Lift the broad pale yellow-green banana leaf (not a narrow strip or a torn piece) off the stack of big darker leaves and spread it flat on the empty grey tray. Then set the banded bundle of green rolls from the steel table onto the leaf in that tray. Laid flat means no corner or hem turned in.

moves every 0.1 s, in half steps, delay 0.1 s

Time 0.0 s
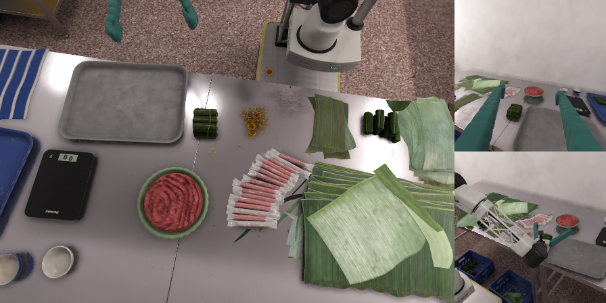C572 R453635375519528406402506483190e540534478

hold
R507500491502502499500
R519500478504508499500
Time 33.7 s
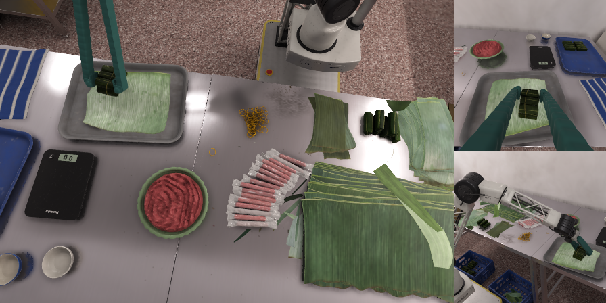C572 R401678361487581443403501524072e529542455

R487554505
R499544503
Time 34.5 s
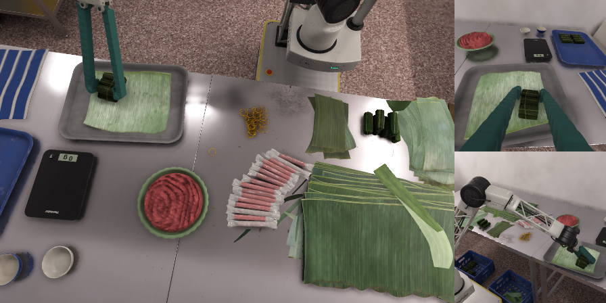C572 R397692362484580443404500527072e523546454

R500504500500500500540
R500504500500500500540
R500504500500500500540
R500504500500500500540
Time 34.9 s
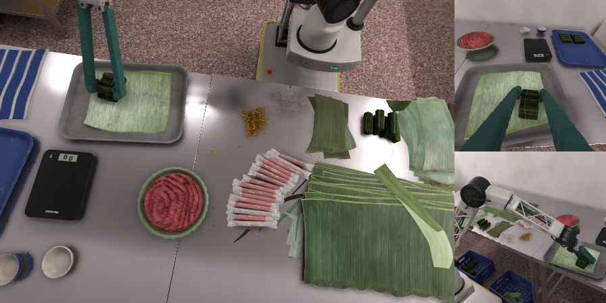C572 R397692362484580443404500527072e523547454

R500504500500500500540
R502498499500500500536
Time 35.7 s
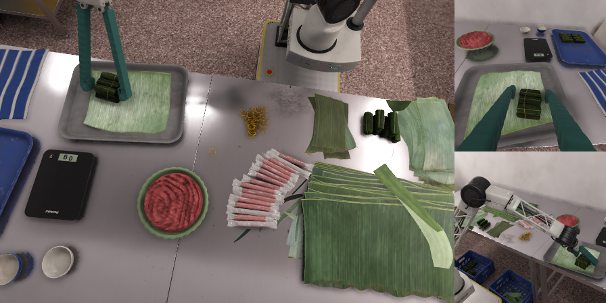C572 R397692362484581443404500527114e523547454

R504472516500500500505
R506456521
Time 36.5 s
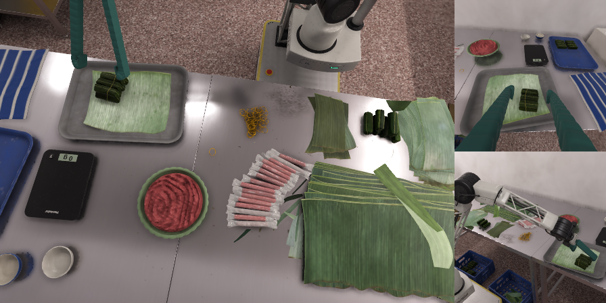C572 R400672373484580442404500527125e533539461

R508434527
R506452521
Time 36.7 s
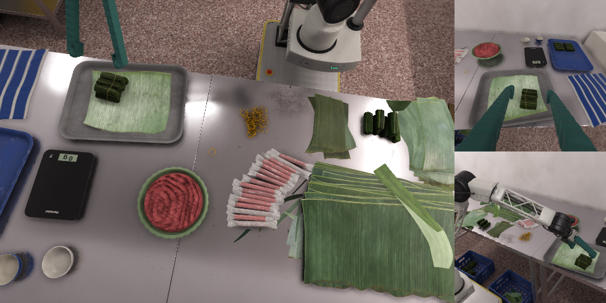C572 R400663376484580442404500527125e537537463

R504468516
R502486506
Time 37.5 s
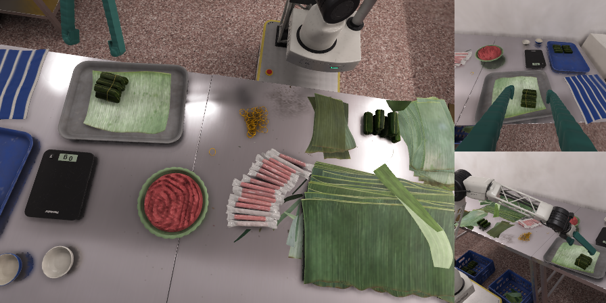C572 R401656380484580442404500527125e539535465

hold
hold
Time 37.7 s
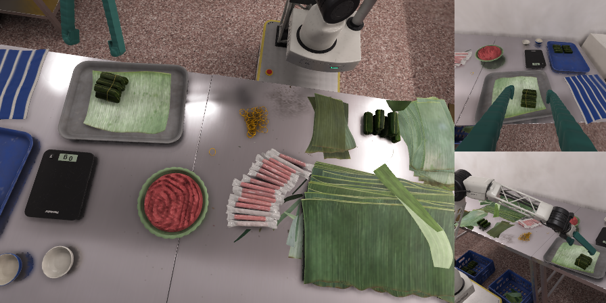C572 R401656380484580442404500527125e539535465

hold
hold
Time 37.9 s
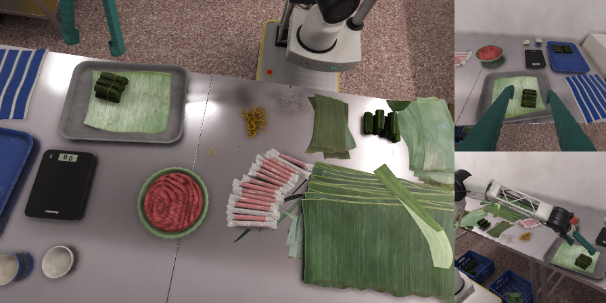C572 R401656380484580442404500527125e539535465

done
